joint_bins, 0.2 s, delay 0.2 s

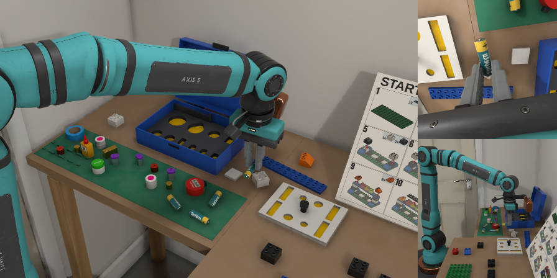R joints 22 0 111 0 70 -28, 593 -214 861, 0 1 -100, -10 99 1, 13. Camera -196 -624 1582, 67 45 -59, 56 -83 0

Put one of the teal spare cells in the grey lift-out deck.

131 134 127 129 124 129 20
